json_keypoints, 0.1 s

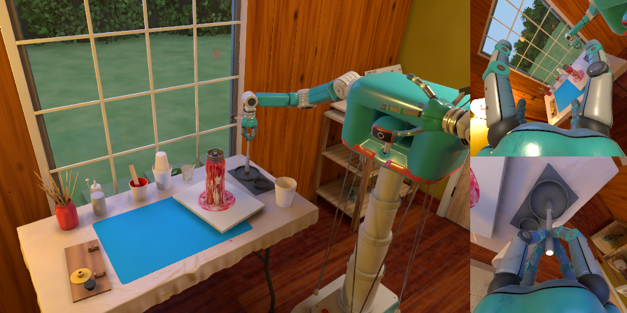R 219 -680 228, -1 1 -100, -99 11 1, 7, tips 0 -10 124, 12 0 123, 0 11 124, -9 0 123. L 430 201 756, -13 -99 -11, -98 14 -14, 126, tips 0 73 123, 73 0 123, 0 -73 123, -73 0 123. Base. Camera 1298 661 1101, -52 -70 -50, -81 58 3
{"right": {"points": [220.3, -682.0, 347.8, 232.4, -682.0, 227.7, 205.5, -679.0, 228.0], "thumb": [0.0, -9.6, 123.5], "index": [11.6, 0.0, 123.3], "middle": [0.0, 10.8, 123.7], "ring": [-9.2, 0.0, 123.0]}, "left": {"points": [445.8, 318.9, 769.0, 358.8, 211.1, 745.6, 501.9, 190.1, 766.4], "thumb": [0.0, 72.7, 123.1], "index": [72.8, 0.0, 123.1], "middle": [0.0, -72.8, 123.1], "ring": [-72.8, 0.0, 123.1]}, "base": [0.0, 0.0, 0.000]}

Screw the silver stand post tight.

{"right": {"points": [220.3, -682.0, 348.2, 234.1, -682.2, 228.0, 203.5, -678.8, 228.4], "thumb": [0.0, -12.2, 123.0], "index": [14.2, 0.0, 122.8], "middle": [0.0, 13.4, 123.2], "ring": [-11.8, 0.0, 122.5]}, "left": {"points": [445.7, 318.9, 768.9, 358.7, 211.1, 745.4, 501.8, 190.2, 766.4]}}
